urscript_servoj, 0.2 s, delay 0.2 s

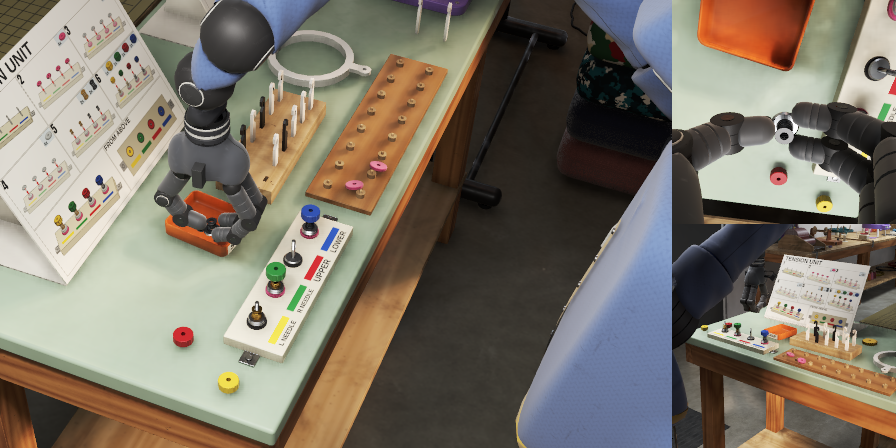R joints 124 1 -112 100 -63 30 -11, 653 191 955, -1 -1 -100, -93 -36 1, 11, tips 0 -19 159, 15 15 160, -15 15 160. Torso joints 544. Base. Camera -86 1071 2071, 38 -62 -69, -82 -56 6
servoj([2.1684, 0.0155, -1.9556, 1.7534, -1.1015, 0.5283, -0.1932])
rq_move(236)
set_thumb([0.000, -0.019, 0.159])
set_index([0.015, 0.015, 0.160])
set_middle([-0.015, 0.015, 0.160])
set_torso([0.544])
set_base([0.000, 0.000, 0.0000])

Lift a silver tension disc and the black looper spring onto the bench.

servoj([2.0803, -0.0218, -1.9905, 1.7100, -1.0785, 0.4484, -0.0721])
rq_move(255)
set_thumb([0.000, -0.014, 0.156])
set_index([0.015, 0.012, 0.158])
set_middle([-0.015, 0.011, 0.158])
set_base([0.000, 0.000, -0.0001])
